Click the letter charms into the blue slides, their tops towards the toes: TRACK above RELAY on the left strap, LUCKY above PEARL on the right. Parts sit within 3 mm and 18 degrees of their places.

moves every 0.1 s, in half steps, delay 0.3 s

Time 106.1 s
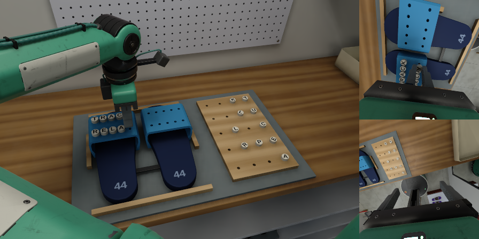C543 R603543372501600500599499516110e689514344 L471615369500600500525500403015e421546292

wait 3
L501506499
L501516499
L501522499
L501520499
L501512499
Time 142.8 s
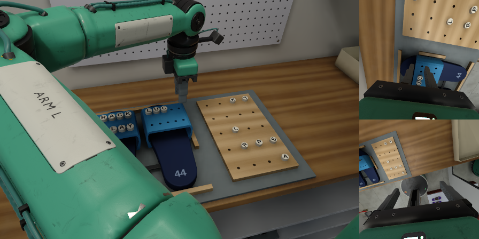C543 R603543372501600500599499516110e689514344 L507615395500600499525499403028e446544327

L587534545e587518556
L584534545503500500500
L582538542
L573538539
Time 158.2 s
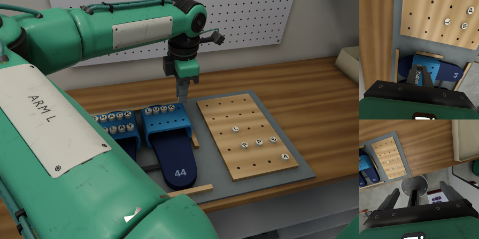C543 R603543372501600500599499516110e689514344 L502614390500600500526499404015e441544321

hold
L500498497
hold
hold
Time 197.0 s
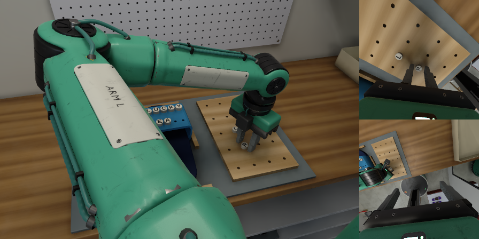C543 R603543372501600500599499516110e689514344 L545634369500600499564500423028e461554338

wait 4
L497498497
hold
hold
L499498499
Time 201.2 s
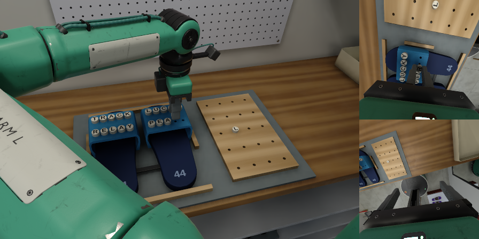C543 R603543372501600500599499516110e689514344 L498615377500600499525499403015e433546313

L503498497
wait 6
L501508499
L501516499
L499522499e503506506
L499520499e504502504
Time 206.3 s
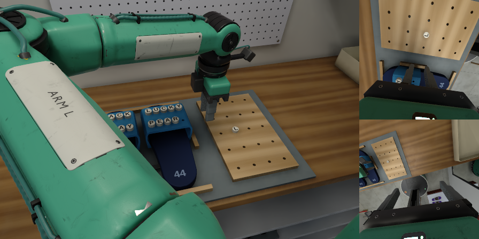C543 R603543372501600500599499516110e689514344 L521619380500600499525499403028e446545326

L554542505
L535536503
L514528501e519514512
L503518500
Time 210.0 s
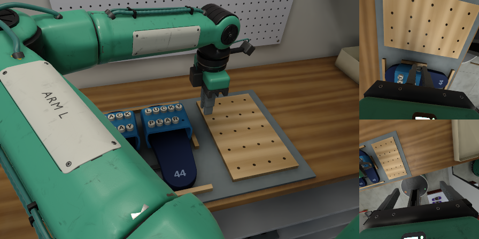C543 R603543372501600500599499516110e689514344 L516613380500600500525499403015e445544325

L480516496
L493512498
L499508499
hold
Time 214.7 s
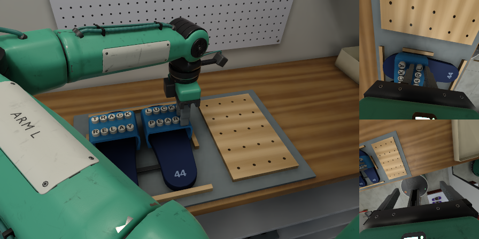C543 R603543372501600500599499516110e689514344 L503620378500600500525500403028e436548316

L501474499500500500540
L502454496500500500540
L502438493499500501540
L505424487500500500540e503464494
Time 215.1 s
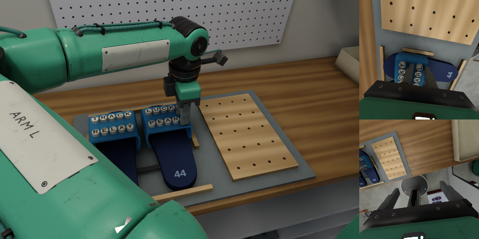C543 R603543372501600500599499516110e689514344 L504618378500600500525500403043e436547316

L509414483500500500527
L512416478
L512424475
L512440475
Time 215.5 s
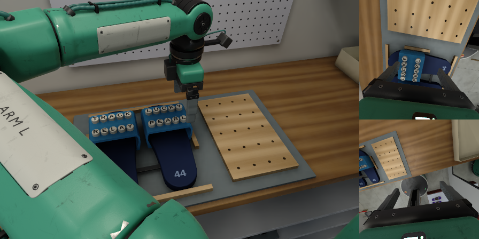C543 R603543372501600500599499516110e689514344 L504603376500600500525500403110e436540314

L511456476
L509472483
L506484489
hold
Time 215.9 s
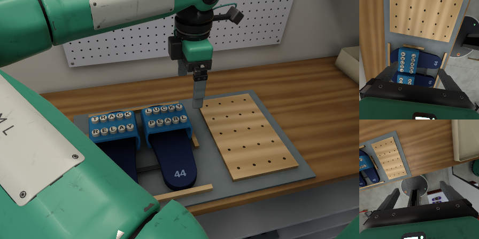C543 R603543372501600500599499516110e689514344 L507591372500600500525500403110e436536313

hold
L500498497
hold
hold
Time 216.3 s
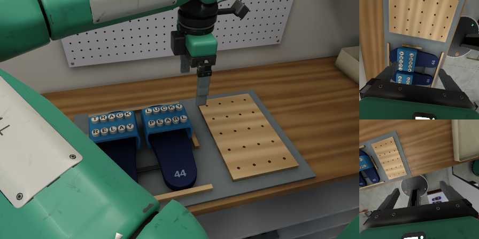C543 R603543372501600500599499516110e689514344 L508588370500600499525499403110e436534312

hold
hold
hold
hold
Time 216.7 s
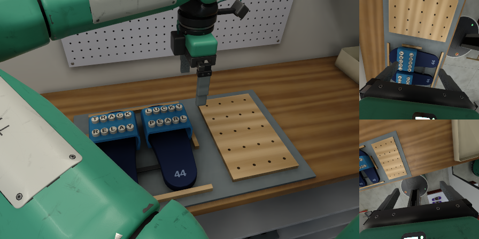C543 R603543372501600500599499516110e689514344 L508588370500600499525499403110e436534312

hold
hold
hold
hold
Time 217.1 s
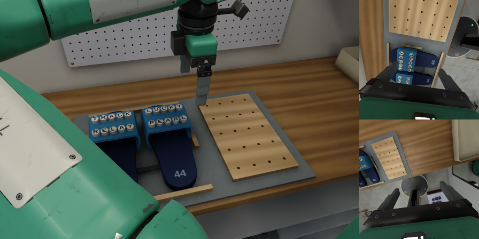C543 R603543372501600500599499516110e689514344 L508588370500600499525499403110e436534312

done
